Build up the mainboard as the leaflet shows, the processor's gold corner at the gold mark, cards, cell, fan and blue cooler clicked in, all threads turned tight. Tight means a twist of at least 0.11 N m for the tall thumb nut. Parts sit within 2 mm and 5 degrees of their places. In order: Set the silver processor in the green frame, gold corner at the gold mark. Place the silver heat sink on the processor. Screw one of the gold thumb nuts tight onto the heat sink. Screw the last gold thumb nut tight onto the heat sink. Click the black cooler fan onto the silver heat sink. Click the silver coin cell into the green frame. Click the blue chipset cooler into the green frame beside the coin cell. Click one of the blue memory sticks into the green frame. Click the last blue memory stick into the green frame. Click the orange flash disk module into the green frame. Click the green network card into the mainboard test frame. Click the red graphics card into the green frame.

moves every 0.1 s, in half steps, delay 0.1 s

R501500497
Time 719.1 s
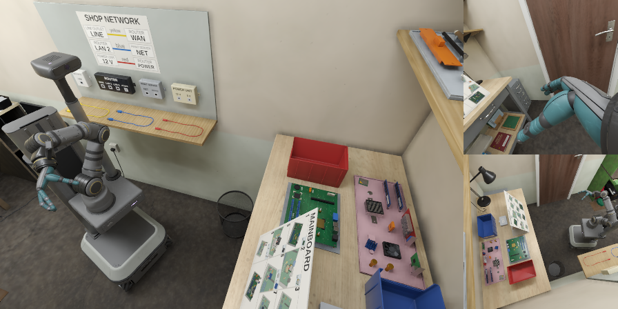C544 R359654367583549472463511408081t513490603i518589604m503590605e336672471

R501498497
R501490497e500490500
R499480498e500480500
R499470498e500468500
R499460498e500460500
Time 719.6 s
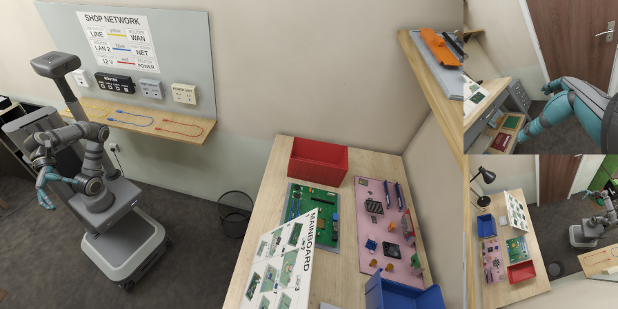C544 R359652367583549472463511408081t513490603i518589604m503590605e336671471

R501450497e499452498
R501442497e499448496
R501442497e499448496
R499448498e499450498
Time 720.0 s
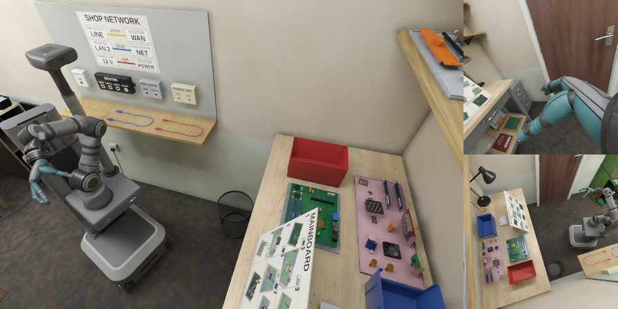C544 R359644367583549472463511408081t513490603i518589604m503590605e335662470

R499454498e500452500
R501454497e500452500
R501452497e500452500
R501450497e499450498
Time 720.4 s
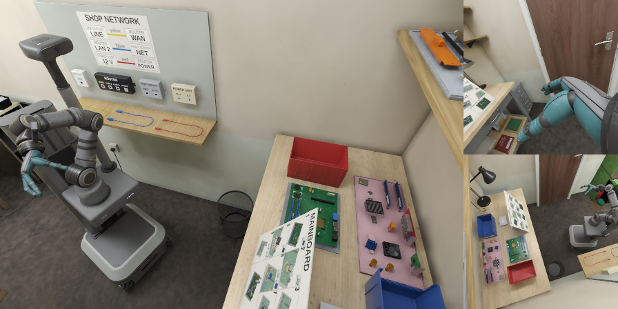C544 R359634367583549472463511408081t513490603i518589604m503590605e335653470

R499452498e500452500
R501454497e500452500
R501452497e500452500
R501452497e500452500
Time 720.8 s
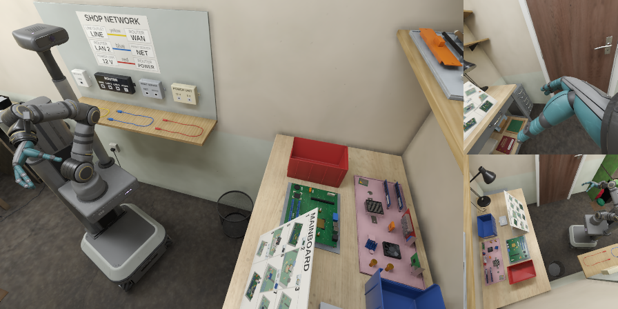C544 R359625367583549472463511408081t513490603i518589604m503590605e335644470

R499452498e500452500
R499454498e500452500
R501452497e500452500
R501452497e500452500
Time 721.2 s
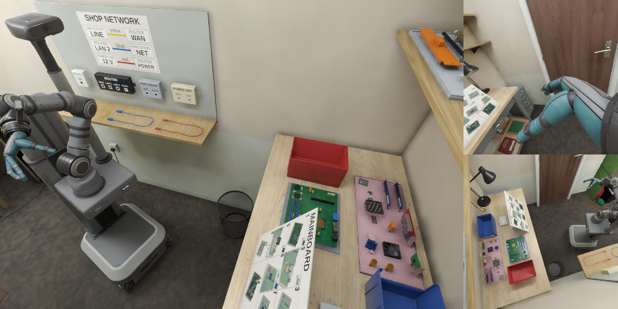C544 R359616367583549472463511408081t513490603i518589604m503590605e335635470

R501452497e500452500
R501452497e500452500
R501452497e500452500
R501452497e500452500
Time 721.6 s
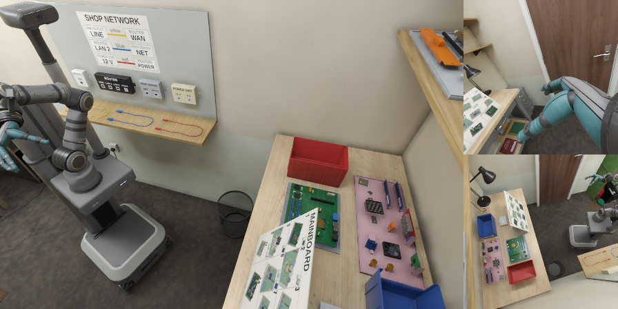C544 R359607367583549472463511408081t513490603i518589604m503590605e335626470

R499454496e500452500
R499454496e500452500
R501452497e500452500
R501456497e501454502
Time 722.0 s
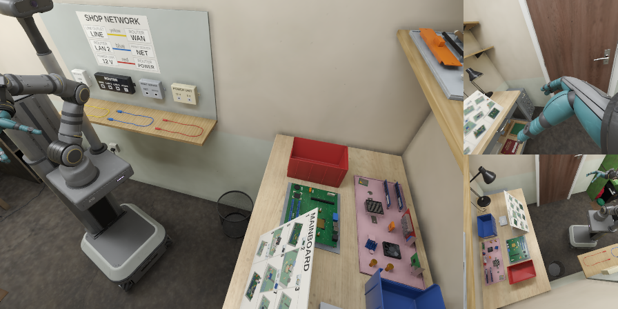C544 R359598367583549472463511408081t513490603i518589604m503590605e335617470

R501464497e502456506
R501476497e502468506
R501486497
hold
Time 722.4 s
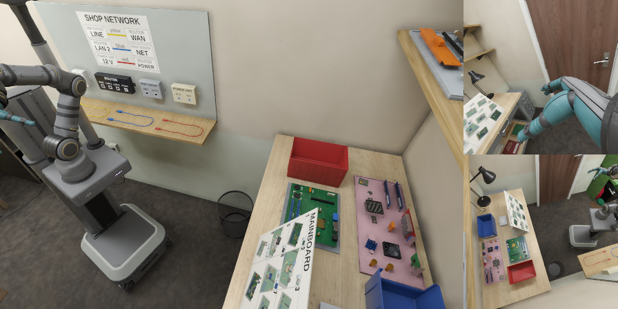C544 R359591367583549472463511408081t513490603i518589604m503590605e336609471

hold
E499504
E495522
E488553
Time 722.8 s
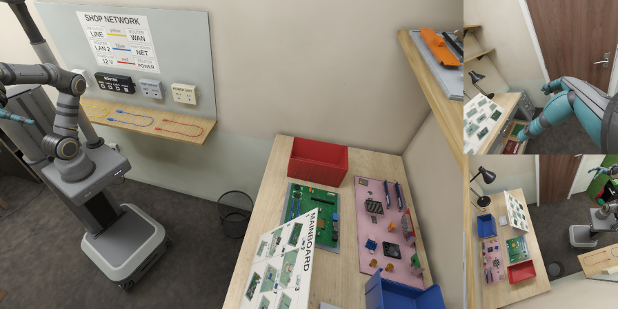C544 R359591367583549472463511408081t513490603i518589604m503590605e336609471

E481587
E475614
E473626
E474622
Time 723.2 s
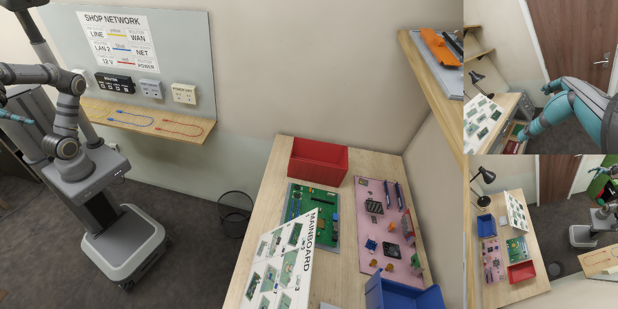C544 R359590367583549472463511408081t513490603i518589604m503590605e336609471

E478600
E485566
hold
hold
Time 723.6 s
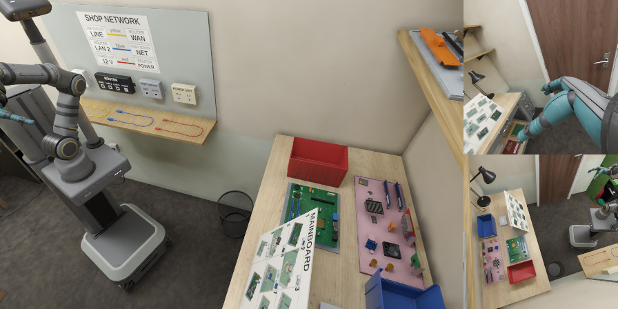C544 R359590367583549472463511408081t513490603i518589604m503590605e336608471

hold
hold
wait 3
R501502495501498502500
R505512485501496506500
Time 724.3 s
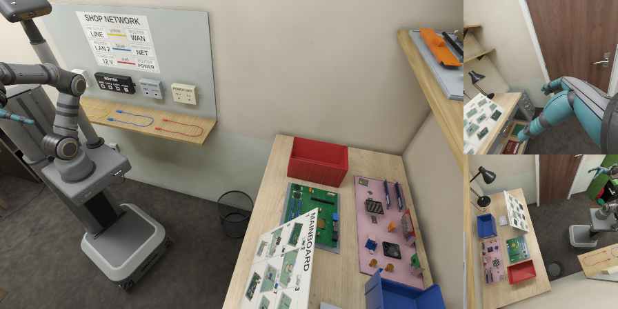C544 R359590367583549472463511408081t513490603i518589604m503590605e336608471

R516526472502490515500e481482484
R528544457503484524500e466472471
R546564449501472537500e455462457
R567580445497462546500e450458441
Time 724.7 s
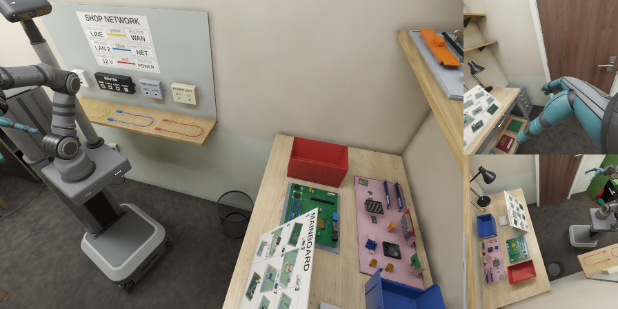C544 R363597362579558479469508405081t513490603i518589604m503590605e332605468

R594596450493450554500e449456423
R622608462487438557500e454460409
R647618481480424559500e467466394
R668622504473414556500e482476385
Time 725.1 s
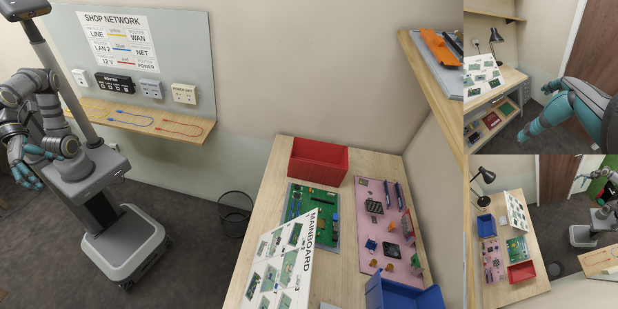C544 R380616354558582499502497400081t513490603i518589604m503590605e323598454

R684624534467406550500e499488382
R691620565464402541500
R687614593462402530500
R673600613465406519500
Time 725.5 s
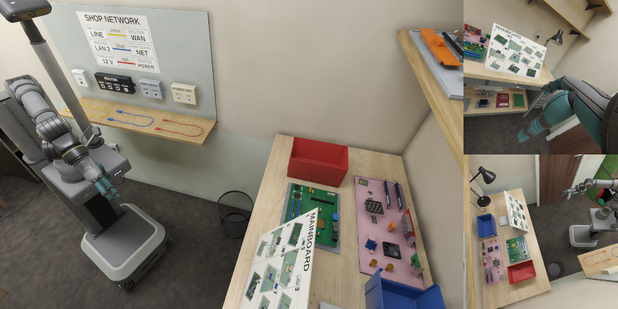C544 R408636360530595506553489416081t513490603i518589604m503590605e323595432

R652588624468414510500
R625572623474426504500
R597556610478440499500
R567538584485456498500
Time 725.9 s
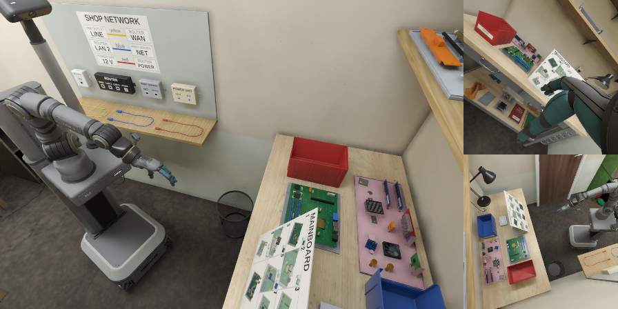C544 R439655384519598498592482466081t513490603i518589604m503590605e332598418

R537522550492474498500
R515510521
R503502505
hold
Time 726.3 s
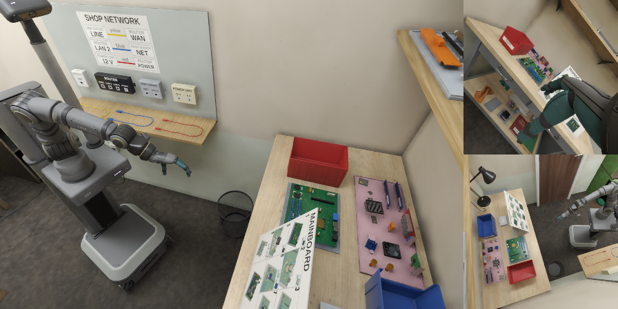C544 R446659393520598496596480482081t513490603i518589604m503590605e337601414

R499498498
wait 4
R498498497
hold
hold
hold
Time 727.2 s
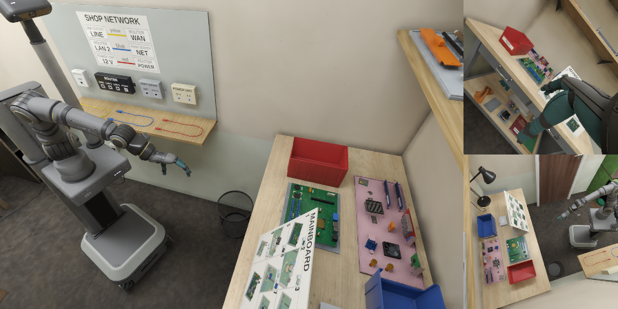C544 R446659393520598496596479481081t513490603i518589604m503590605e336601414

hold
B504501501
B510502503
B517503505
B524504506
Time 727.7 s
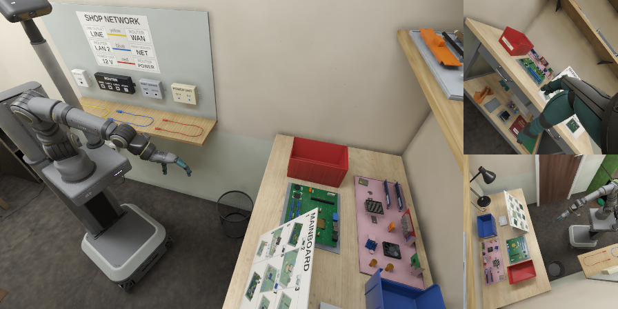C544 R447658393520598496596479482081t513490603i518589604m503590605e338601414

B531506508
B537508510
B542509511
B548509513
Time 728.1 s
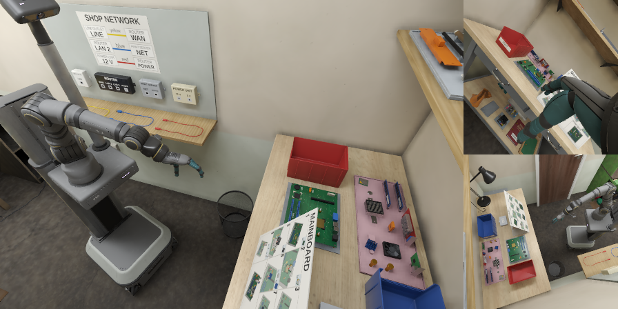C544 R460658391520598497597479484081t513490603i518589604m503590605e350601409

B553510514
B558511515
B562513516
B565513518
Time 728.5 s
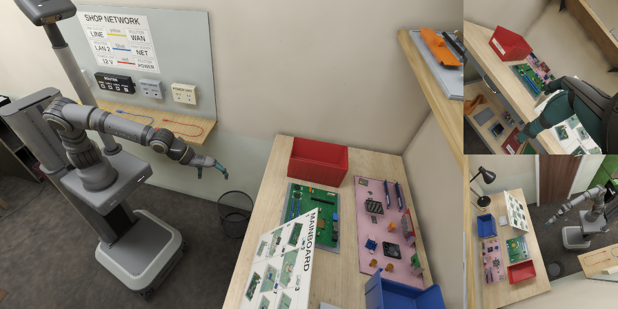C544 R483658388521598497597479488081t513490603i518589604m503590605e372601402

B568514519
B570514519
B572515519
B573515519
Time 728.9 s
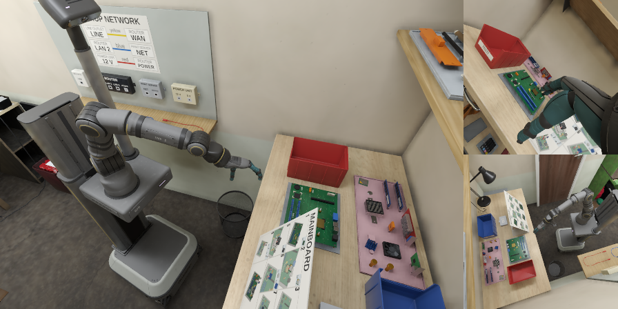C544 R512659386521598499598479493081t513490603i518589604m503590605e401601394

B573515519
B572515519
B571514519
B570514519
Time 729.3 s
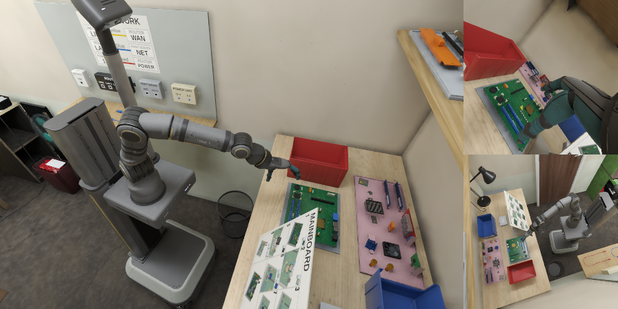C544 R544659385521598500598479499081t513490603i518589604m503590605e433601387

B568514519
B565514518
B561512516
B557511515
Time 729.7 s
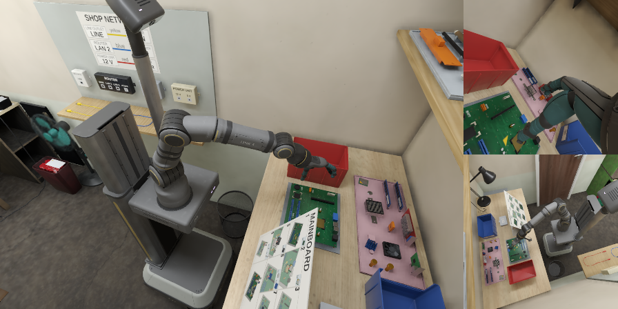C544 R575659386520598501598480504081t513490603i518589604m503590605e463601382

B552510514
B547510513
B541508511
B536507509
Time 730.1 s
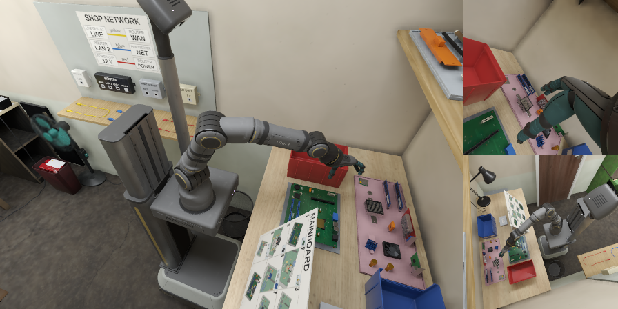C544 R598659388520598502598480508081t513490603i518589604m503590605e486601379

B530506508
B523504506
B516503504
B509502502
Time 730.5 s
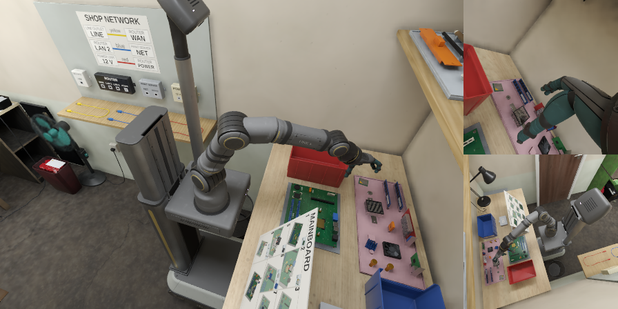C544 R611659390520598502597480511081t513490603i518589604m503590605e500601378

hold
hold
hold
hold
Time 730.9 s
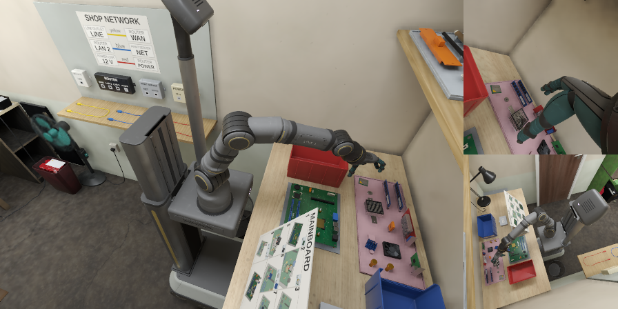C544 R613659390520598502597479511081t513490603i518589604m503590605e502601378

hold
B501503500
B504511500
B508522500
